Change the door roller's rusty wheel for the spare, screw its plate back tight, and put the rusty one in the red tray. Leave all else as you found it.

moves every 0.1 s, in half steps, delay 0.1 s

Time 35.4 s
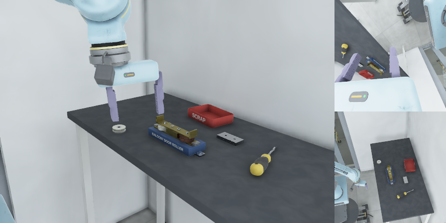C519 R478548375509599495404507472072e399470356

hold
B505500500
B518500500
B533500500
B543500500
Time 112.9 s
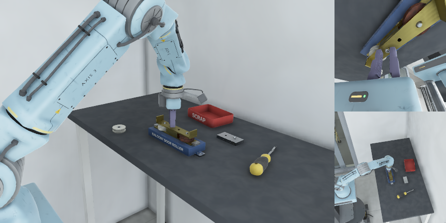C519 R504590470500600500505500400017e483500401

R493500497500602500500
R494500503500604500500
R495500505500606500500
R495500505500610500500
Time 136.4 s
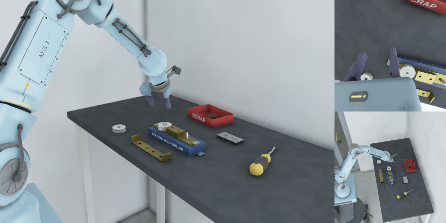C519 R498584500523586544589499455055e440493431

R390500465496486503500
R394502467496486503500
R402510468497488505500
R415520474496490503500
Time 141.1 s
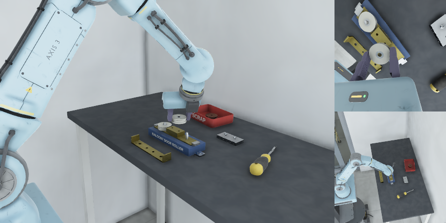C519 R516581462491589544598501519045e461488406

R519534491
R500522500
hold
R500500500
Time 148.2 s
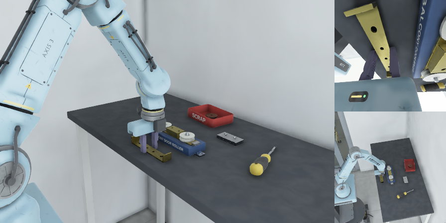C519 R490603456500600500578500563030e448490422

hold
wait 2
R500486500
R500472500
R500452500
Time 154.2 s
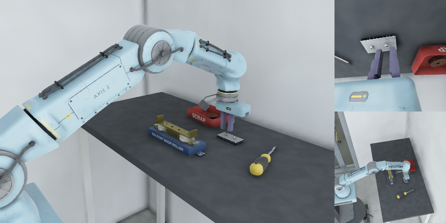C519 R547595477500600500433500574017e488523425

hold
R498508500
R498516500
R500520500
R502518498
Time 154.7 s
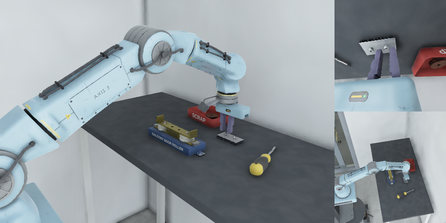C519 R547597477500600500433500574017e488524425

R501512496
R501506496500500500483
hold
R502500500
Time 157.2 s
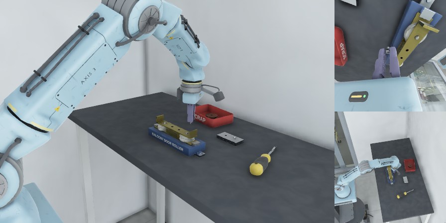C519 R517586471501600500474500403010e482502406

R455490494500396502500
R459494496500408500500
R471506498500434500500
R482514501500460500500
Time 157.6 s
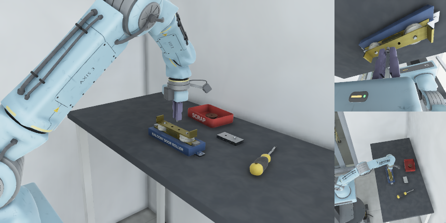C519 R508584470500600500549500413010e481499401

R494512501500484500500
hold
R500500500
hold
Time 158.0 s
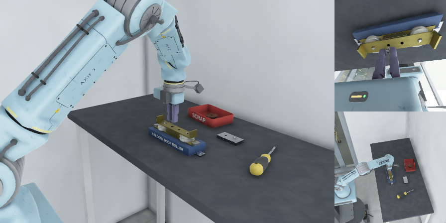C519 R505586470501600500564500423010e482499400

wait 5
R500502498
R498506498
R498510498
R500512500
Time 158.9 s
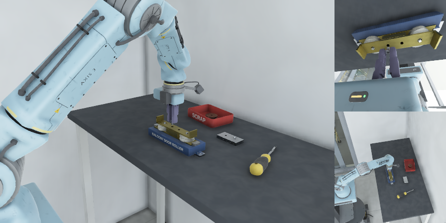C519 R505587470501600500564500423010e482499400

R500512500
R500510500
R500510500
R500512500
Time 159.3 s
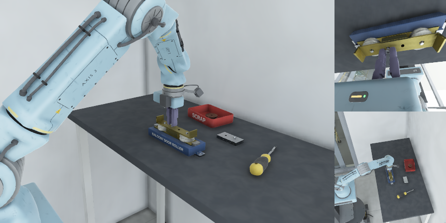C519 R505590470501600500564500423010e483500401

R500508500
R500500500
hold
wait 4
R500500498498540502500
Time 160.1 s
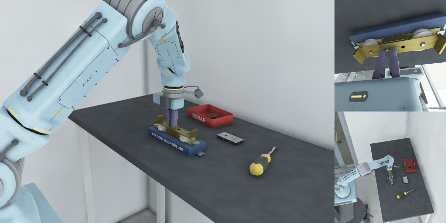C519 R505590470501600500564500423010e483501401

R498500498498580502500
R498500498500598500500
R496500499500602500500
R496500501500606500500
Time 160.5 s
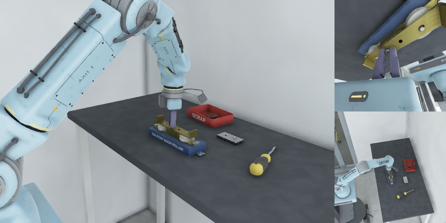C519 R504590470499600500510500401010e480499403

R496502501500610500500
R496502503498610500500
R498502502498610500500
R498502502500608500500
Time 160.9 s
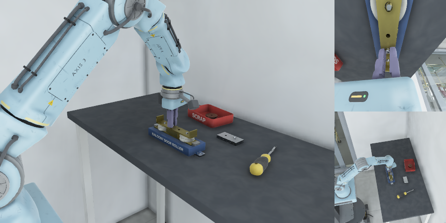C519 R503590470499600500433500425010e474496407

R499502504500610500500
R501502504498610500500
R501502504498610500500
R501502504498608500500
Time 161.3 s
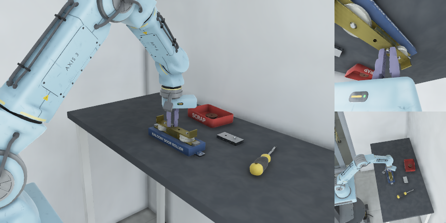C519 R503590471500600501400500500010e468494412

R503502504498610500500
R503502504498610500500
R504502501498610500500
R504502501498610500500
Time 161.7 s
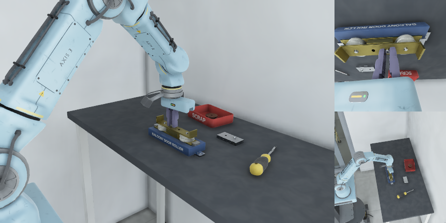C519 R504590472500600501433500574009e462494417

R504502501500610500500
R506502499500612500500
R506502499500610500500
R506502497500610500500
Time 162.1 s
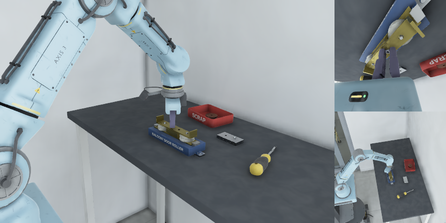C519 R505590472501600500511500599009e457494423

R504502497500610502500
R503504495498610502500
R503504495498610500500
R503504495500612500500e479508521
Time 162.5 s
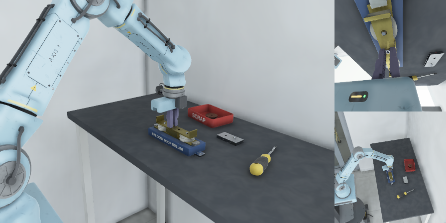C519 R505590472500600500581500559009e451496428

R501504494500612500500
R501504494500612500500
R501504494498608500500
R499504494498608500500
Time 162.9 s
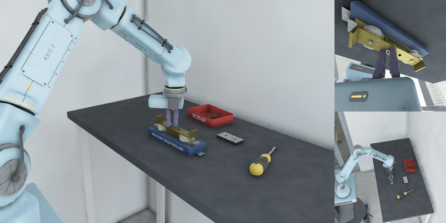C519 R505590471500600500597500478010e446497433

R499504496498606500500
R499504496500584500500
R500504498500554498510
R502504498500526498507
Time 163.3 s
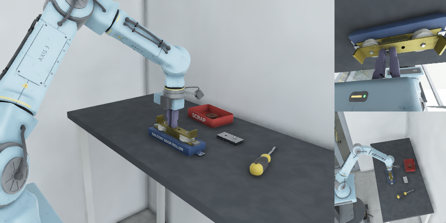C519 R505590470500600500558500419011e439501440

hold
hold
R498502500498494500500
R502502500500464500500
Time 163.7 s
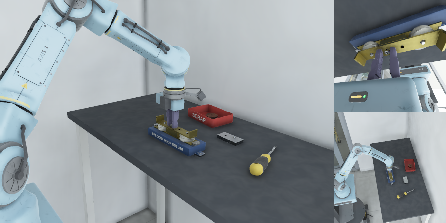C519 R505591470500600499556500417017e439502441

R506502499500426500500
R508500501500402500500
R505500507500392500500
R503500508500392500500
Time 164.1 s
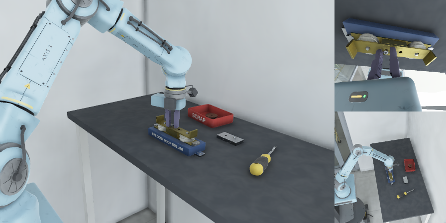C519 R506591470500600500592500460017e443499437

R501500508500388500500
R499500508500390500500
R497500508500390500500
R495498507500388500500
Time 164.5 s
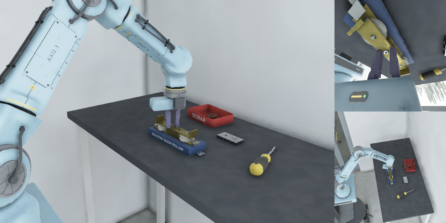C519 R506591472501600500586500551017e451496430

R495498505500390500500
R493500505500390500500
R492500503500392500500
R492498501500392500500
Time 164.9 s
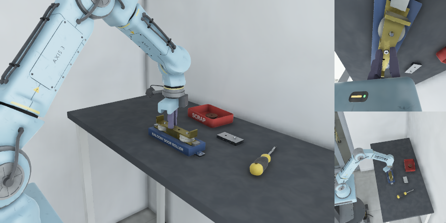C519 R505591473501600500529500596017e455495426

R492498499500392500500
R492500499500392500500
R493500497500390500500
R495500495500390500500
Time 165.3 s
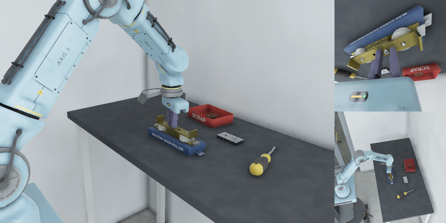C519 R503590473500600500448500586017e460494420

R495500493500390500500
R495500493500390500500
R497500492500388500500
R501500492500390500500
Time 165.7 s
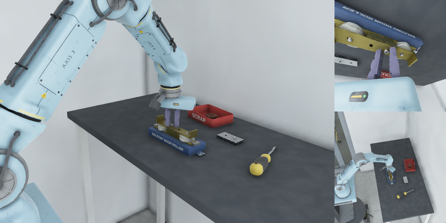C519 R502590471500600500402500518017e465494415

R501500492500390500500
R503500492500392500500
R505500493500392500500
R505500495500394500500
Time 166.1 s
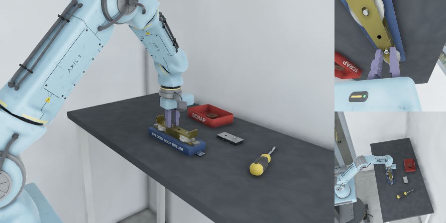C519 R503590470500600500420500439017e471495409

R506498497502392500500
R508500497500396502500e535514475
R508500497500396500500
R508500501500396500500
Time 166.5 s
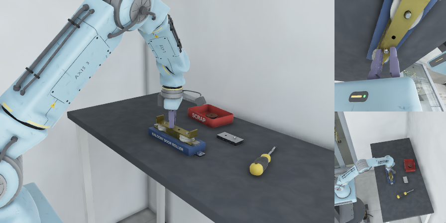C519 R504590469500600500489500401017e477497404

R506500501500394500500
R507500505500412500500
R501500506500442500491
R497500507500468500500
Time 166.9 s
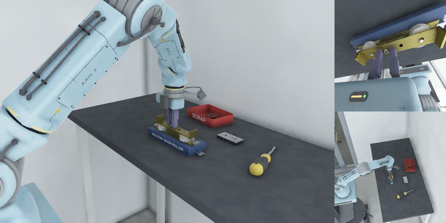C519 R505590469500600500556500417017e483500401

hold
hold
hold
R500500500500500500497
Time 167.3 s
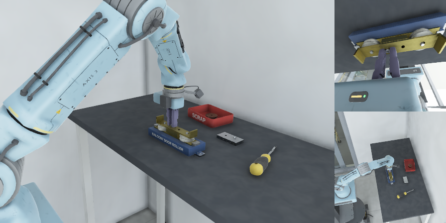C519 R505590470500600500564500423010e483501401

hold
hold
R500500500500540500500
R498500498500580500500
R496500499500600500500
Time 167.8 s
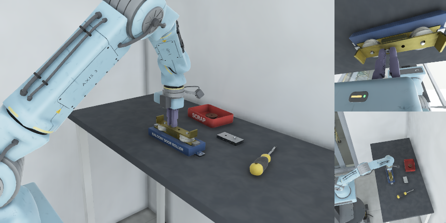C519 R505590470500600500555500416010e483500402

R496500499500606500500
R496500501500604500500
R496500501500608500500
R496500503500612500500
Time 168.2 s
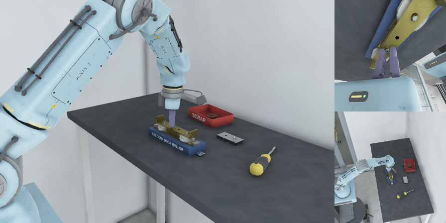C519 R504590470499600500481500402010e477497405

R496500503500612500500
R498500502500610500500
R499500504498612500500
R501500504498610500500
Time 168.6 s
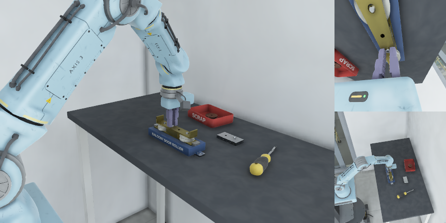C519 R503590470499600501414500449010e471495409

R501500504500608500500
R501502504500612500500
R503502504498612500500
R503502504498612500500
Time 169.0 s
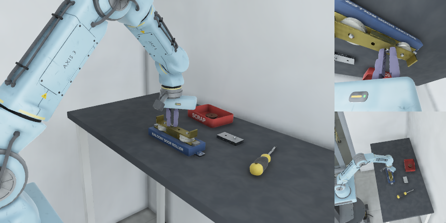C519 R503590471500600501405499530010e465494414

R504502501498610500500
R504502501498608500500e482502519
R504502501498610500500
R506502499500610500500
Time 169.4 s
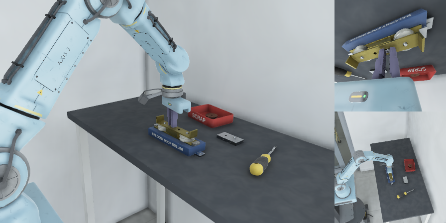C519 R504590472500600500459500591010e460494419

R506502499500610500500
R506502497500612500500
R504502497498608500500
R503502495498610500500
